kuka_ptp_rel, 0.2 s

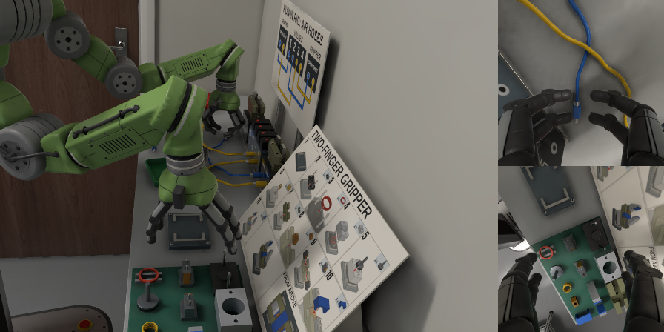R joints 39 -40 81 82 116 161 105, 357 -379 137, 15 4 -99, 85 -52 10, 126, tips 18 -74 147, 18 74 147, -18 74 147, -18 -74 147. L joints 3 31 5 71 129 137 86, 599 228 28, 0 0 -100, -78 63 0, 22, tips 18 19 131, 18 -19 131, -18 -19 131, -18 19 131. Torso joints 746. Base. Camera 185 -992 642, 34 80 -49, 94 -34 10

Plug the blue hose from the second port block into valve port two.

L: PTP_REL {A1 0.40, A2 1.20, A3 -1.04, A4 -1.71, A5 1.84, A6 -2.67, A7 -1.56}
